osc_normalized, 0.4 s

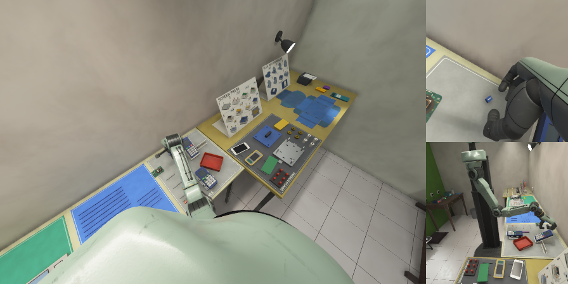R 309 598 33, 0 0 -100, 26 96 0, 27, tips 22 25 129, 22 90 132, 8 52 90, -14 49 80. Base. Head 40 52. Camera 88 49 805, 47 40 -78, 64 -76 0

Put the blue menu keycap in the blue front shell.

[0.006, 0.000, -0.014, -0.005, -0.004, 0.426, 0.80, -0.001, 0.032, 0.002, 0.006, -0.064, 0.000, 0.000, 0.000, 0.000, 0.000, 0.000, 0.000, 0.000, 0.000, 0.000, 0.000, 0.000]
